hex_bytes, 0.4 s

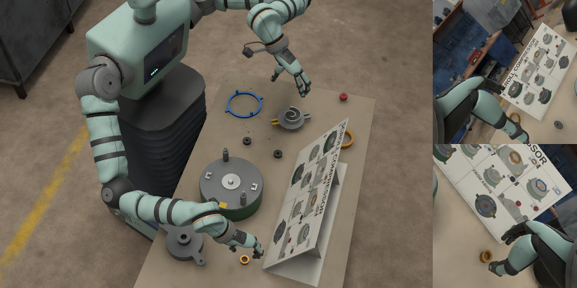R 30 1302 626, 0 100 0, 98 0 -21, 46, tips 12 10 104, 18 68 105, 3 68 105. L 163 1044 1001, 0 100 0, -81 0 59, 81, tips 13 10 103, 18 -89 104, 3 -90 105. Base. Camera 1367, -3 79 61, 100 4 0

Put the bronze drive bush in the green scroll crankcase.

80380493480080080098980C86B8008017C48018007E1800800800800800800800000800800800800800800800800800800800800
